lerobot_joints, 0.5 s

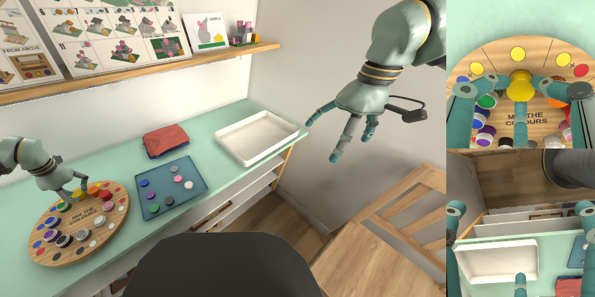R joints 110 56 -82 108 -125 141 91, 423 -305 1114, 0 0 -100, 0 100 0, 142, tips 0 -82 147, 71 41 147, -71 41 147. L joints 71 77 -83 83 -121 93 -51, 425 565 836, 0 0 -100, 87 -50 0, 30, tips 0 24 146, 20 -11 145, -20 -11 146. Torso joints 342. Base. Camera 107 0 1381, 72 -1 -69, -1 -100 0
{"right_j1.pos": 110.4, "right_j2.pos": 56.5, "right_j3.pos": -82.0, "right_j4.pos": 108.3, "right_j5.pos": -125.4, "right_j6.pos": 141.3, "right_j7.pos": 91.1, "right_grip.pos": 100, "right_thumb_x.pos": 0.0, "right_thumb_y.pos": -81.8, "right_thumb_z.pos": 146.7, "right_index_x.pos": 70.7, "right_index_y.pos": 40.8, "right_index_z.pos": 146.7, "right_middle_x.pos": -70.7, "right_middle_y.pos": 40.8, "right_middle_z.pos": 146.7, "left_j1.pos": 70.8, "left_j2.pos": 76.7, "left_j3.pos": -82.6, "left_j4.pos": 83.3, "left_j5.pos": -121.1, "left_j6.pos": 93.3, "left_j7.pos": -51.4, "left_grip.pos": 21, "left_thumb_x.pos": 0.0, "left_thumb_y.pos": 23.7, "left_thumb_z.pos": 145.6, "left_index_x.pos": 20.5, "left_index_y.pos": -11.4, "left_index_z.pos": 145.5, "left_middle_x.pos": -19.7, "left_middle_y.pos": -11.2, "left_middle_z.pos": 145.6, "t1.pos": 341.8, "forward.pos": 0.0, "left.pos": 0.0, "turn_left.pos": 0.0}

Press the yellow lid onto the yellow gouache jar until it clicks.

{"right_j1.pos": 110.4, "right_j2.pos": 56.1, "right_j3.pos": -82.1, "right_j4.pos": 107.9, "right_j5.pos": -125.5, "right_j6.pos": 141.3, "right_j7.pos": 91.1, "right_grip.pos": 100, "right_thumb_x.pos": 0.0, "right_thumb_y.pos": -81.8, "right_thumb_z.pos": 146.7, "right_index_x.pos": 70.7, "right_index_y.pos": 40.8, "right_index_z.pos": 146.8, "right_middle_x.pos": -70.7, "right_middle_y.pos": 40.8, "right_middle_z.pos": 146.8, "left_j1.pos": 68.1, "left_j2.pos": 75.7, "left_j3.pos": -82.8, "left_j4.pos": 81.5, "left_j5.pos": -119.8, "left_j6.pos": 89.7, "left_j7.pos": -50.7, "left_grip.pos": 24, "left_thumb_x.pos": 0.0, "left_thumb_y.pos": -16.3, "left_thumb_z.pos": 116.6, "left_index_x.pos": -24.5, "left_index_y.pos": 14.6, "left_index_z.pos": 100.5, "left_middle_x.pos": 25.4, "left_middle_y.pos": 14.9, "left_middle_z.pos": 99.9, "t1.pos": 341.5, "forward.pos": 0.0, "left.pos": 0.0, "turn_left.pos": 0.0}
